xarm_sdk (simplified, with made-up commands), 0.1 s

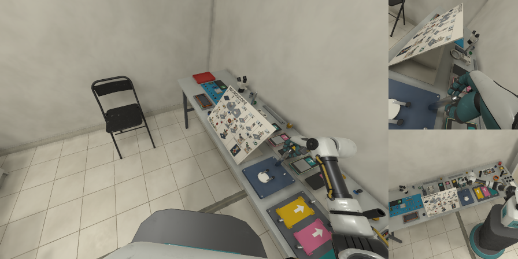R 494 -433 166, 0 -1 -100, 97 24 0, 20, tips 15 29 124, 24 64 125, 6 64 125, -10 40 66, -21 39 59. Base. Camera 68 2 783, 65 7 -76, 10 -99 0
arm.set_servo_cartesian([493.9, -432.7, 166.0, 180.0, 0.4, 103.7])
arm.set_gripper_position(179)
arm.move_thumb(14.9, 29.1, 124.1)
arm.move_index(24.0, 64.3, 125.4)
arm.move_middle(6.3, 64.3, 124.9)
arm.move_ring(-9.9, 40.4, 65.9)
arm.move_little(-21.4, 38.9, 58.8)
base.move(0.0, 0.0, 0.0)

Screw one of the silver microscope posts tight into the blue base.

arm.set_servo_cartesian([494.3, -433.6, 166.9, 179.9, -0.1, 128.2])
arm.set_gripper_position(178)
arm.move_thumb(14.6, 29.7, 124.1)
arm.move_index(24.0, 64.4, 125.3)
arm.move_middle(6.3, 64.3, 125.9)
arm.move_ring(-9.9, 39.8, 65.8)
arm.move_little(-21.3, 39.0, 59.3)
base.move(-0.1, -0.2, 0.0)
